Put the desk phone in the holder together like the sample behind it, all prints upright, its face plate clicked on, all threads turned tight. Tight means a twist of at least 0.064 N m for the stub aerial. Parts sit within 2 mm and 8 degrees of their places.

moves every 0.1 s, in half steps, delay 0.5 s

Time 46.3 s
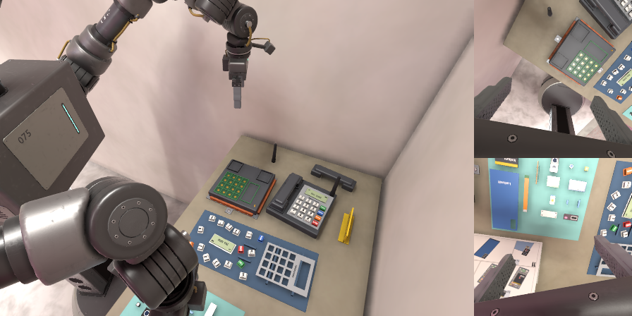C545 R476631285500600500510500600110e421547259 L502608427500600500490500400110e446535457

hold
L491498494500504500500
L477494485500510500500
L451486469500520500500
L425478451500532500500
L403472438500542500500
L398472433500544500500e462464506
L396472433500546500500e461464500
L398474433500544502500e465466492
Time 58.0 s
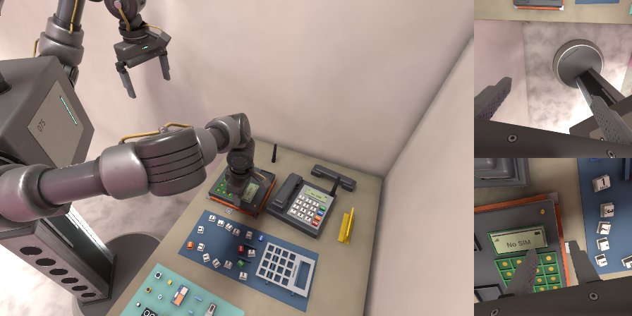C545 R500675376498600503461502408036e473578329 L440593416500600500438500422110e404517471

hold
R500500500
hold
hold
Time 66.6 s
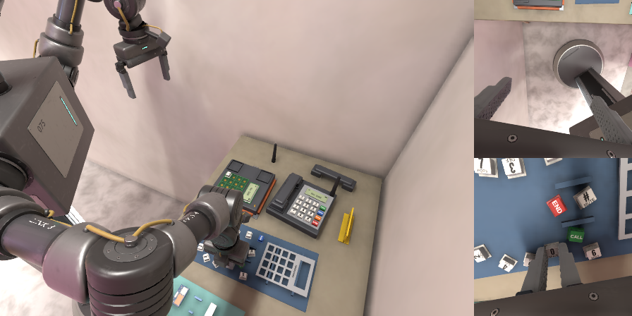C545 R492686329500600500592500462016e467584284 L440593416500600500438500422110e404517470

R490476631502582511500
R491492637504588511500
R491500637506590510500
R493500638509590508500
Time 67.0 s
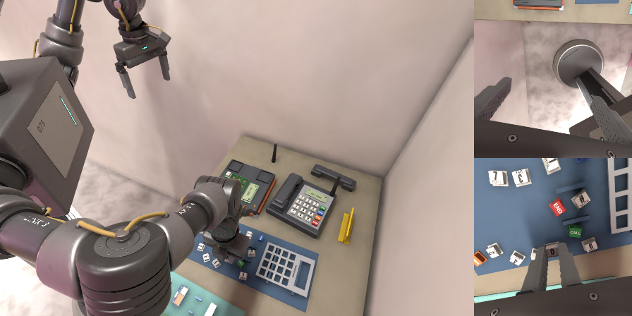C545 R492678332500600500589500455016e466580285 L440593415500600500438500422110e404517470

R493500636509588506500e513526583
R493500638511588506500e509528584
R493500636511588504500e506530577
R497500628512584503500e502532576
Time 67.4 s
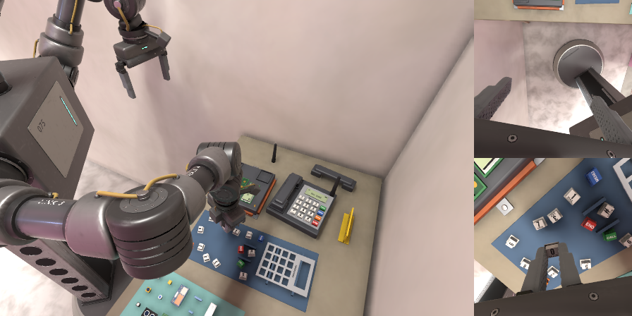C545 R490673355494600503557506418016e471580300 L440593416500600500438500422110e404517470

R497502598508564500500e499524561 Le498502500
R499506561506540499500e498516538
R500510527504520499500
R500512508502508500500
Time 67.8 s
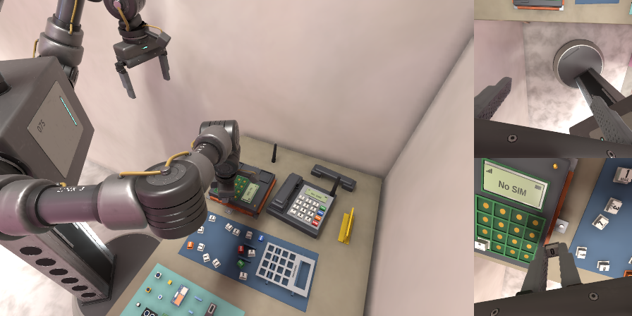C545 R489673381494599513500513401016e474586317 L440593416500600500438500422110e404517470

hold
hold
hold
hold
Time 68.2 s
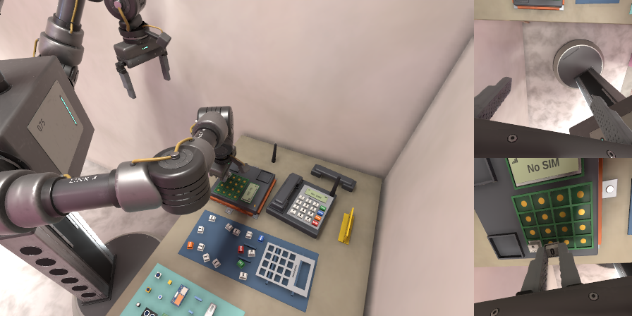C545 R488674401500598520457518411016e474591330 L440593416500600500438500422110e404518470

hold
R500504498
R500508498
R500510498
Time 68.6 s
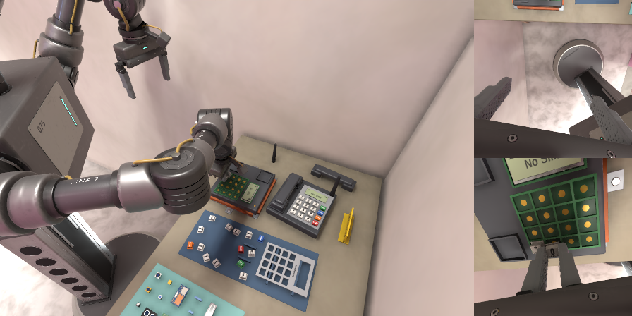C545 R488675403501598521454519413016e474593331 L440593416500600500438500422110e404517470

R500508498
R500506498
R500504498
hold
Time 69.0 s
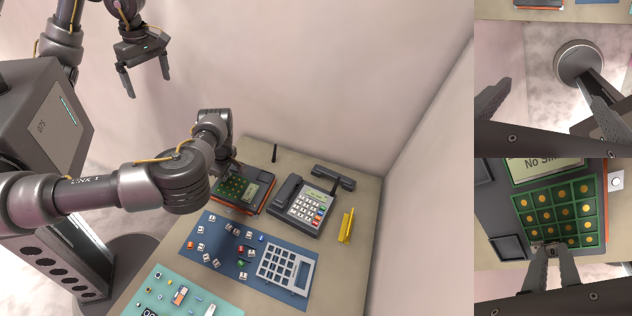C545 R488676402501598521454519413016e474593331 L440593416500600500438500422110e404517470

R500502498500500500506
hold
hold
hold
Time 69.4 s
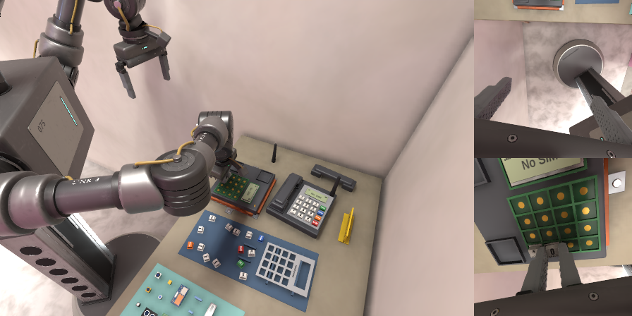C545 R488677402501598521454519413016e474594330 L440593416500600500438500422110e404517470

hold
hold
hold
R500492500
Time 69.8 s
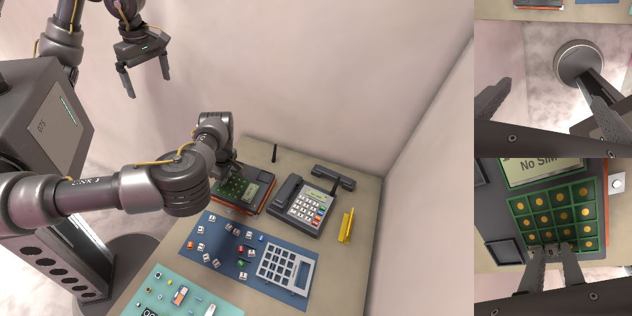C545 R489678402501598521454519413022e474594330 L440593416500600500438500422110e404517470

R500486498
R501482496
R501484484498502500497
R505490448492508500500
R509496404485514501500
R512502368481520502500e500466426
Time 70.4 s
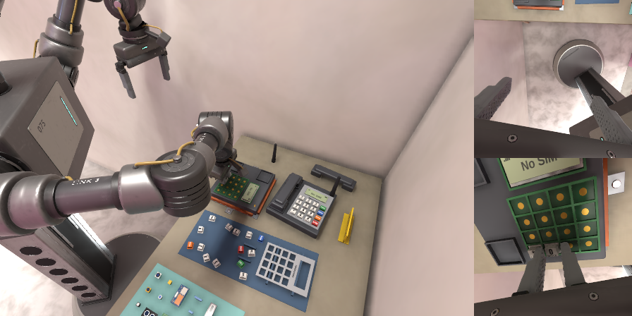C545 R489677402501598521454519413022e474594330 L440593416500600500438500422110e404517470

R514504352479522504500e496462423
R513516355479522504500e493462429
R510530369481520504500e493486437
R507534411487514503500e496502460
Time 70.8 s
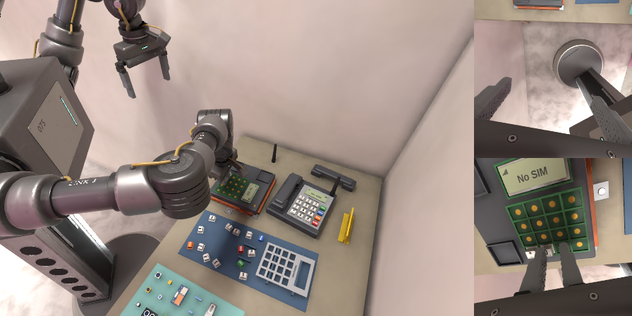C545 R489674396501598518452516414019e474592327 L440593416500600500438500422110e404517470

R504528454493508503500e499510477
R501518486
hold
hold
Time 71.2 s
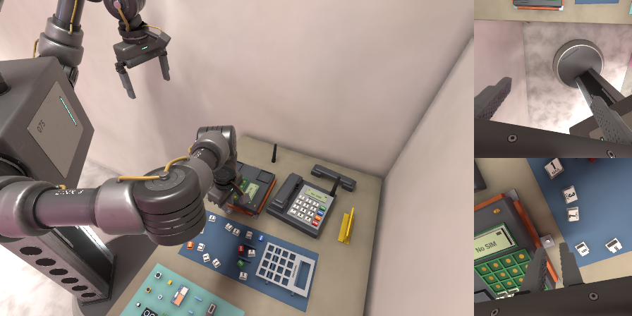C545 R492676368501600505440504420019e474586313 L440593415500600500437500422110e404517470

hold
hold
R500512500
R500524500
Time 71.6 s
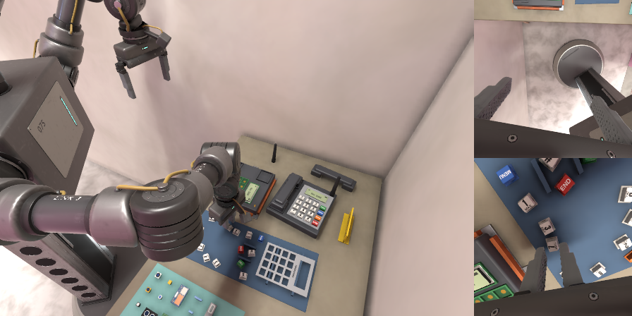C545 R492681359500600500435500424019e473587307 L440593416500600500438500422110e404517470

R500528500
R500522500
hold
R498504500500500500492
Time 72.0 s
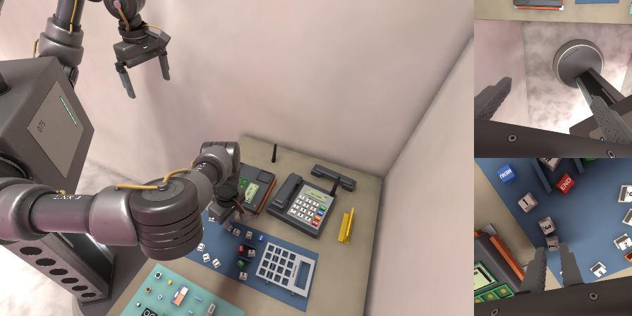C545 R492681359500600500435500424019e473587307 L440593416500600500438500422110e404517470

hold
hold
hold
R500498500
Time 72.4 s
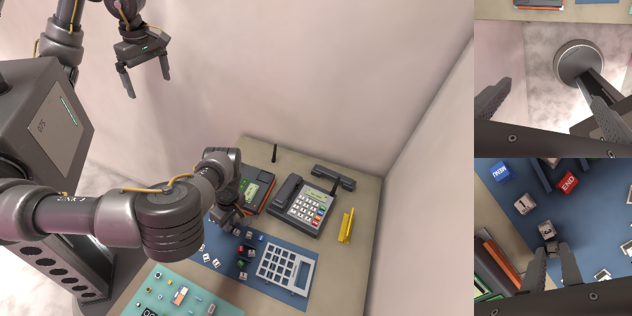C545 R492686359500600500436500424019e474590308 L440593416500600500438500422110e404517470

R500488500
R500472502500502500500
R501454515498512502500
R503444533497528503500e499454535
R505446571498560510500e502462578
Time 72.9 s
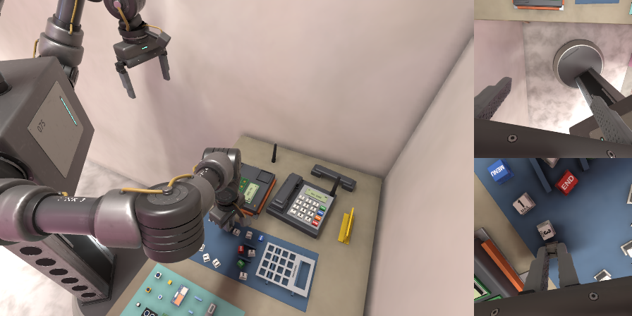C545 R492686359500600500436500424013e474590308 L440593416500600500438500422110e404517470

R508458606497588514500e500472606
R511476631500606518500e498498622
R511492637502612519500e494522622
R512498636506612520500e490528604
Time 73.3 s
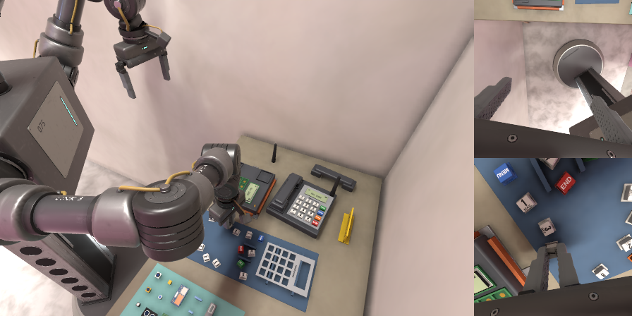C545 R492681360499600500434500425013e474587308 L440593416500600500438500422110e404517470

R511500627509606516500
R510502596508580510500
R507506561507552506500
R504512528503526503500
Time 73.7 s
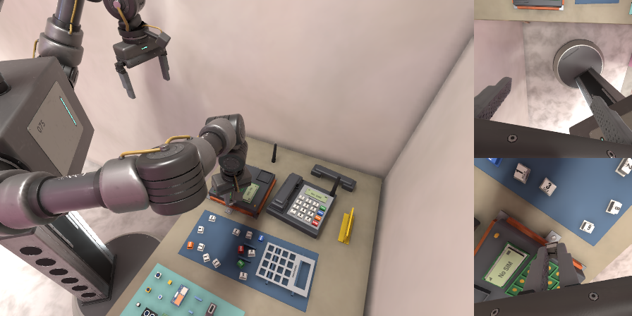C545 R494673378491600501406492468013e473582326 L440593416500600500438500422110e404517470

R502514509
R500510500
R500504498
hold
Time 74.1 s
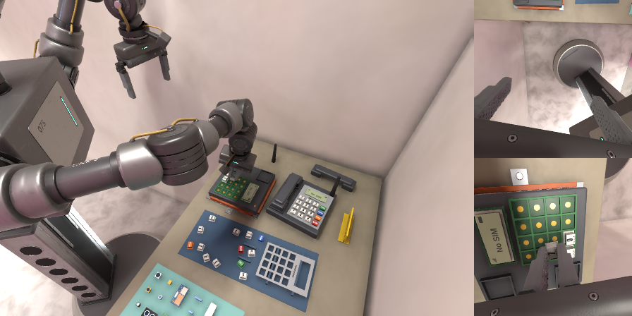C545 R496673402485598514408481534013e471588344 L440593416500600500438500422110e404517470

hold
R500504500
R500508498
R500510498
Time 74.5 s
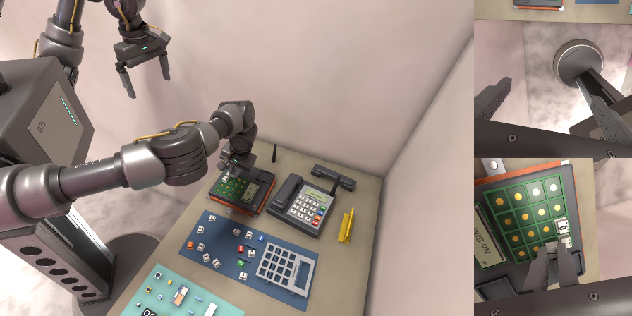C545 R497675406485597517413479544013e471591346 L440593416500600500438500422110e404517470

R500506498
R500504498
R500504498
hold
R500502498500500498506
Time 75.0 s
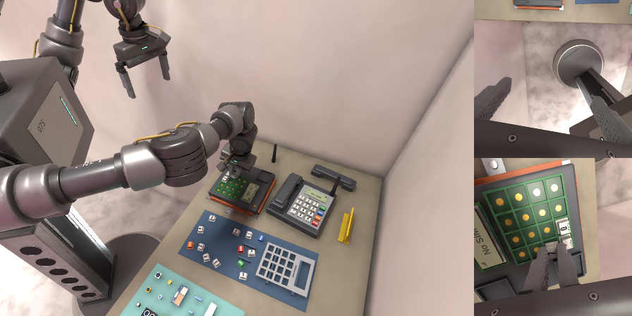C545 R497676406485597517413479544013e471592346 L440593416500600500438500422110e404517470

hold
hold
hold
hold
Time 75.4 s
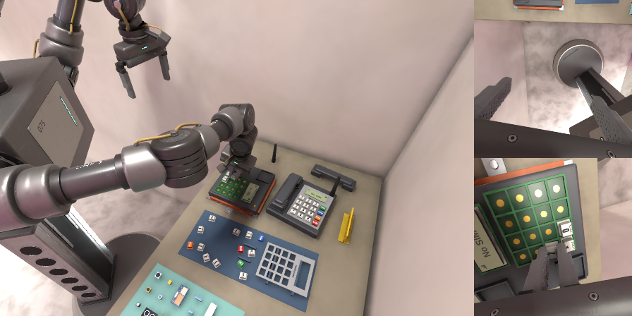C545 R497677405485597517413479544013e471593345 L440593416500600500438500422110e404517470

hold
R500494500
R498486500
R497482497
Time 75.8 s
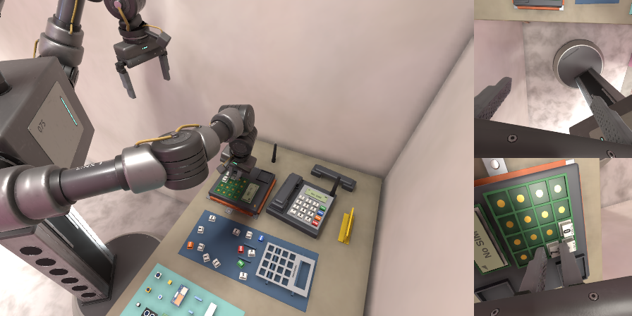C545 R497677405486597517412480544019e472593345 L440593416500600500438500422110e404517470

R492484488498496500500
R477490456495490497500
R456496421491482494500
R440500389490476490500e515476383
R431500375490474488500e508470379
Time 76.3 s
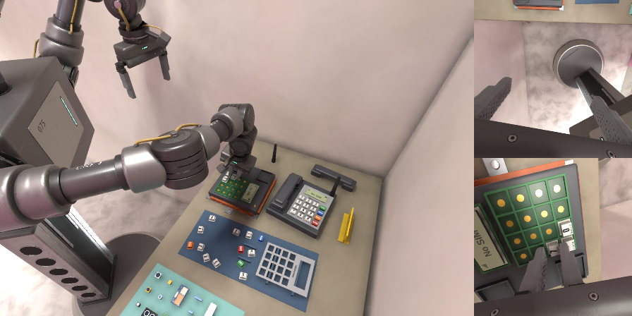C545 R497676405486597517412480544019e472592344 L440593416500600500438500422110e404517470

R426500369488472487500e499458389
R425502371488472487500e493462400
R430516379488472487500e491478410
R437532392490476490500
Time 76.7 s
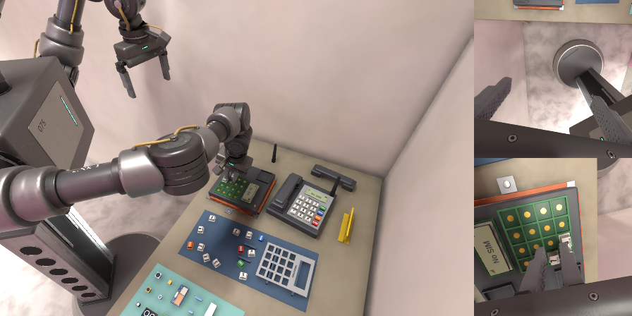C545 R492674398487598513410483539019e473589336 L440593416500600500438500422110e404517470

R458536428493484494500
R478530460497492497500
R493516486
hold
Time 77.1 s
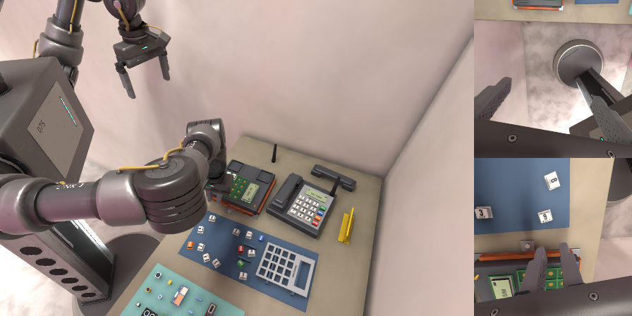C545 R479674373495600505403494523019e474583314 L440593415500600500438500422110e404517470

R500500502
hold
hold
R500514500
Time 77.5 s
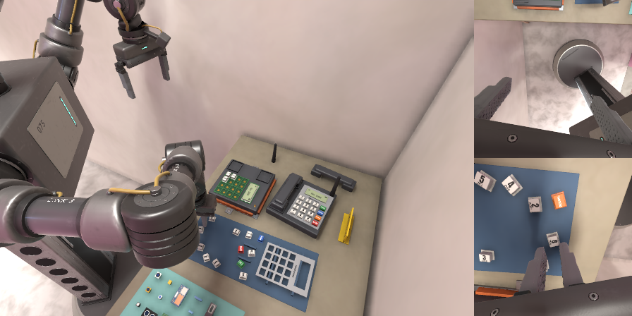C545 R470680358500600500401500511019e472584303 L440593415500600500438500422110e404518470

R500526500
R500528500
R502520500
R500512500
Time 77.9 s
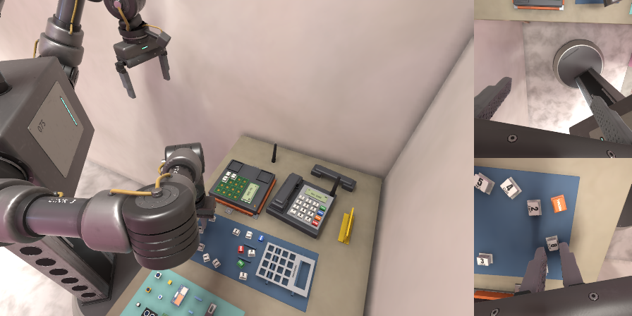C545 R470681357500600500401500511019e473585303 L440593416500600500438500422110e404517470

R498504500500498500492
hold
R500498500
hold
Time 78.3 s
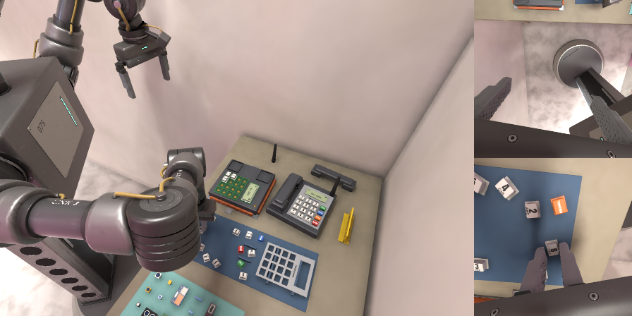C545 R470685357500600500401500511019e473588303 L440593416500600500438500422110e404517470

R500498500
R500488500
R500474500
R505454507500488498500
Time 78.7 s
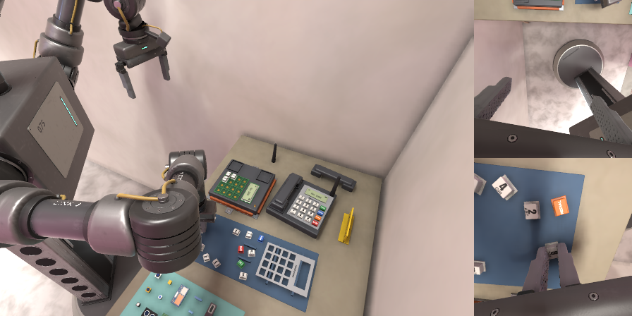C545 R470686357500600500400500510013e473589304 L440593416500600500438500422110e404517470

R509444514498472498500
R520446531499442496500e497450532
R529458545497416493500e499454543
R535476557500398492500e501472551
R534492559500392492500e502486547
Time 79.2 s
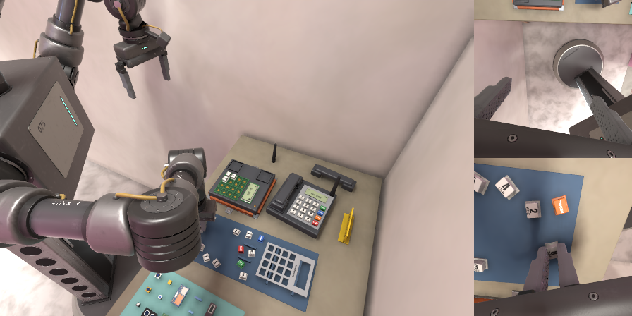C545 R470684357500600500400500510013e473587303 L440593416500600500438500422110e404517470

R536498559502390490500e502490539
R536500559504390491500e501496535
R534498559506388493500e500494527
R532500560508388493500e500498529
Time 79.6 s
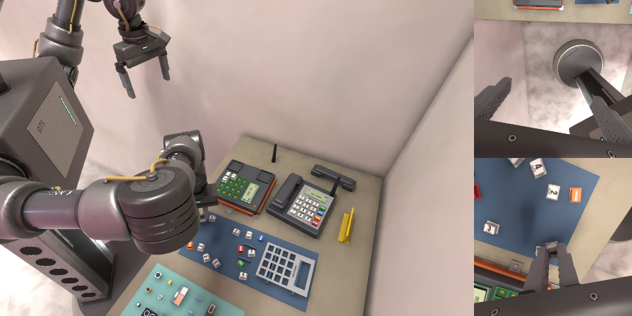C545 R473674362503600500403503476013e472579308 L440593416500600500438500422110e404517470

R532500560509390496500e499494524
R532500560509392496500
R531500558511392498500
R528498559511390498500
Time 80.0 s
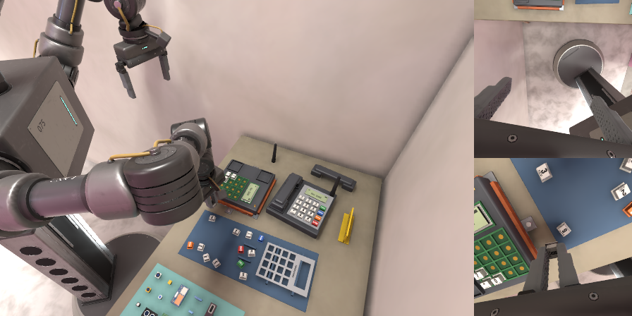C545 R480673374507600505444508418013e473576316 L440593416500600500438500422110e404517470

R529500557510390500500
R527500555508396502500e489496578
R520502541505422503500e490500567
R511504525504450501500e492502547
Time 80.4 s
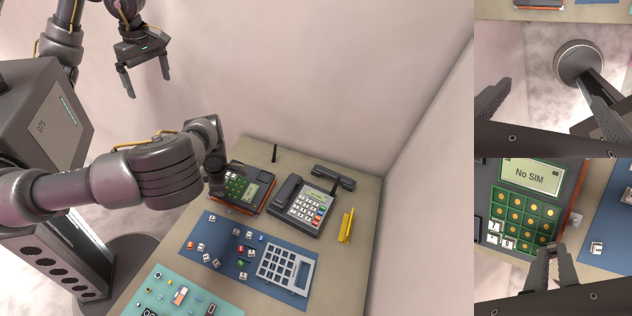C545 R486673385503599514515513402013e472576322 L440593416500600500438500422110e404517470

R504510509504476501500e498508520
R502514500
hold
hold
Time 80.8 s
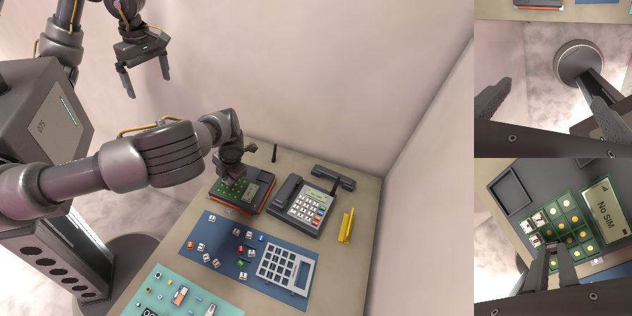C545 R492673396490598518575519437013e472576334 L440593416500600500438500422110e404517470

R500500502
hold
hold
hold
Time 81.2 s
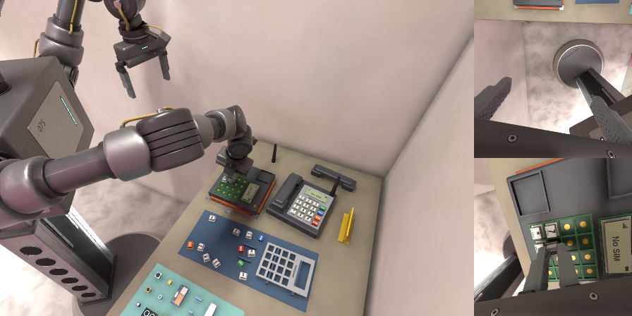C545 R494675400485597517588521457013e471577341 L440593416500600500438500422110e404517470

R500504498
R500508500498502500500
R500510500
R500508500
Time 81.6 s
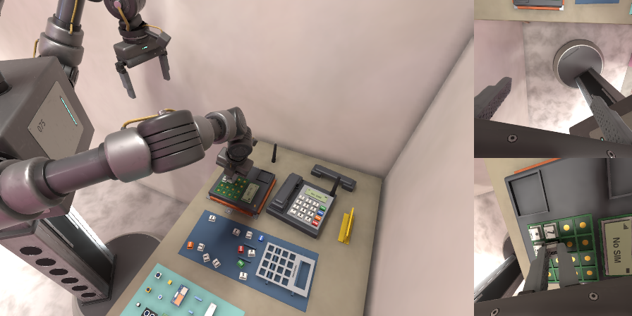C545 R494675400485597517588521457013e471577341 L440593416500600500438500422110e404517470

hold
R501504496
hold
R500502498500500500506
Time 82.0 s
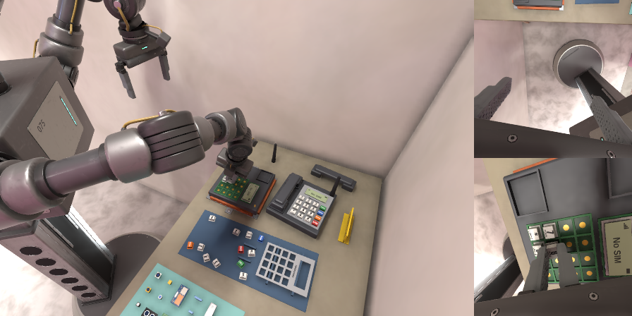C545 R494676400485597517588521456013e471578341 L440593416500600500438500422110e404517470

hold
hold
hold
R500498500
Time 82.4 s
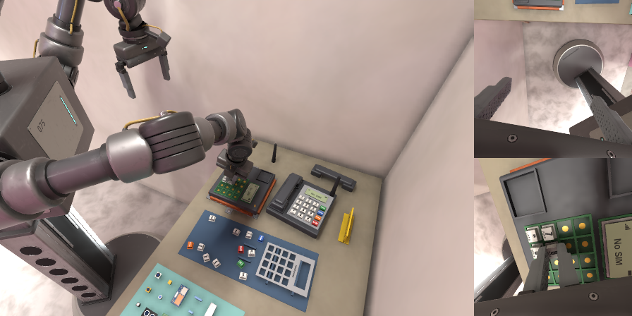C545 R494677400485598517587521456013e471579341 L440593416500600500438500422110e404517470

hold
hold
hold
R500494500
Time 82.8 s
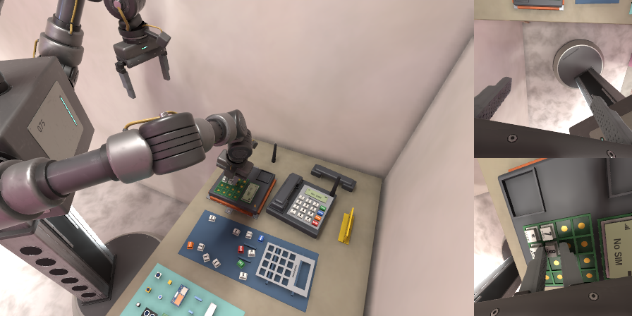C545 R494678399485597517587521456019e471579341 L440593416500600500438500422110e404517470

R500486500
R501482496500498500500
R503484486500496500503
R510492455497490497500e505496466
R520496418495484495500e510498445
R527500385491476492500e510496424
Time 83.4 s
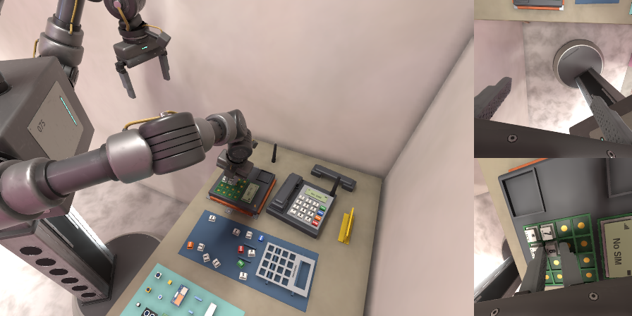C545 R494677399485598517587521456019e471579341 L440593416500600500438500422110e404517470

R532500370492472490500e508494418
R531502366490472490500e504498413
R533500366490472488500e501502408
R533500368490472488500e497502409
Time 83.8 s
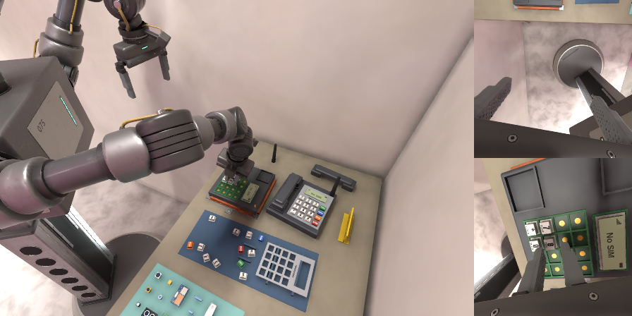C545 R495674396486598516589520458022e471576338 L440593416500600500438500422110e404517470

R532504370492472488500e495510411
R533516374492472490500e493516419
R528530387494476490500e492530423
R518534424495484493500e496530452
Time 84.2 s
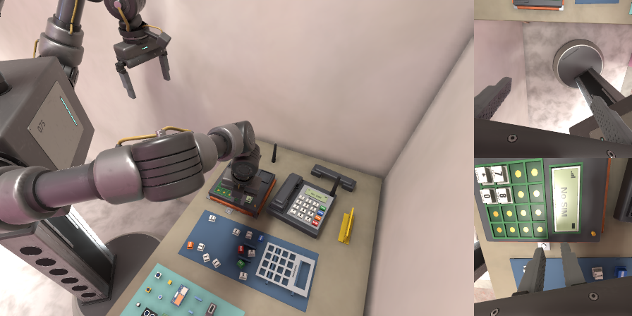C545 R500674373490599509596512473022e473576322 L440593416500600500438500422110e404517470

R508530463e498524473
R504516491498496498500
hold
hold
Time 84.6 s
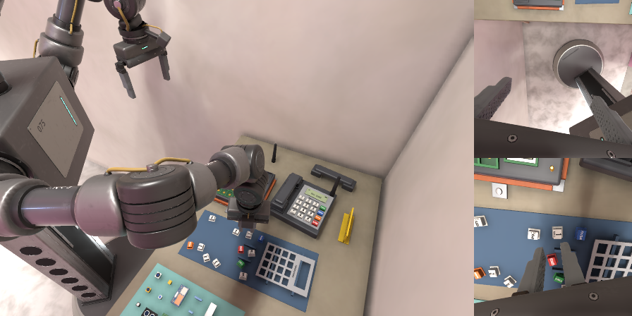C545 R507675347497600502600503492022e472578305 L440593416500600500438500422110e404517471

hold
hold
R500512500
R500524500
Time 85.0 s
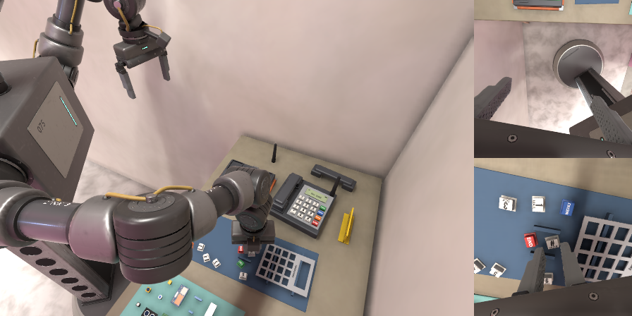C545 R509681337500600500600500499022e471583298 L440593415500600500438500422110e404517470

R498528500
R500520500
R500512500
R500504500500500500492
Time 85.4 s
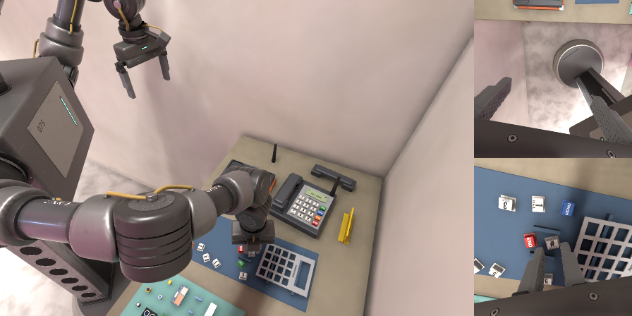C545 R510681337500600500600500500022e471582298 L440593416500600500438500422110e404517470

hold
hold
hold
R500498500
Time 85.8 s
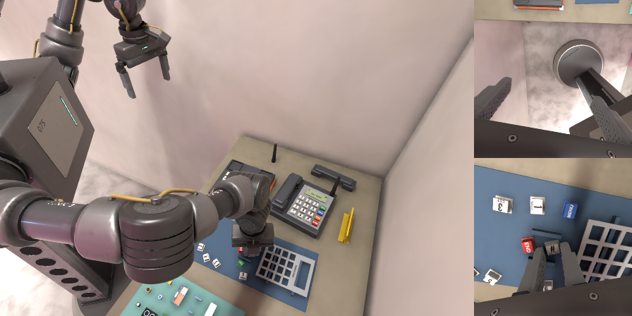C545 R509686337500600500600500500022e472585299 L440593416500600500438500422110e404517470

R500486500
R498472502500502500500
R494454511500514502500
R486444528499528504500
R475446560499558506500
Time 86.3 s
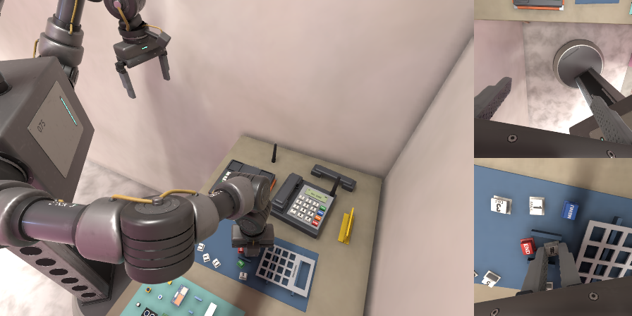C545 R509686337500600500600500500016e472586299 L440593416500600500438500422110e404517470

R463458588498584508500
R454478607499602512500
R451492612501608513500e510510557
R451500612504610511500e508512549
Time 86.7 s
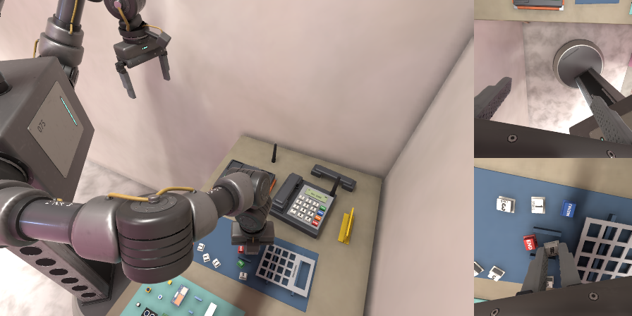C545 R509682337500600500600500496016e471583298 L440593416500600500438500422110e404517470

R453500613506610510500e507522542
R454500611509610508500e507534536
R455498613510610508500
R458500610511608506500
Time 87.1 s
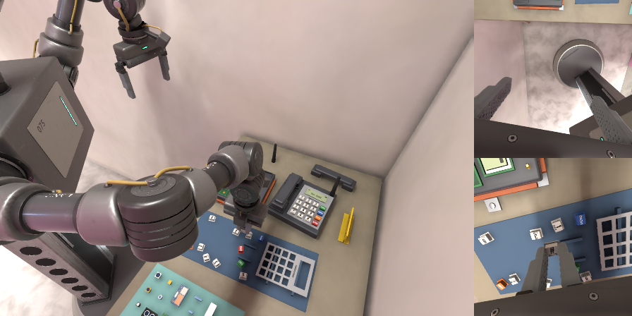C545 R503673352495600501586505449016e472581306 L440593416500600500438500422110e404517470

R461500604511602504500
R471502580508580502500
R482504553506552501500
R493512525502526500500
